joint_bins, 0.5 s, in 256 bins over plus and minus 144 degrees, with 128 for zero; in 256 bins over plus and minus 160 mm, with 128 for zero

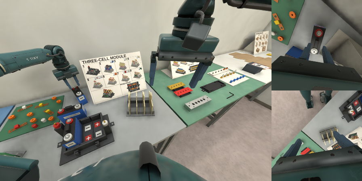R joints 124 30 -88 108 -56 98 -99, 344 -78 336, 0 0 -100, 0 100 0, 110. L joints 105 56 -113 67 -78 83 58, 533 451 136, 1 -1 -100, 76 -65 1, 38. Torso joints 409. Base. Camera 113 8 495, 75 8 -66, 10 -99 0

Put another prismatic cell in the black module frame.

128 128 128 128 128 128 128 255 124 128 128 128 128 124 128 88 128 128 128 128
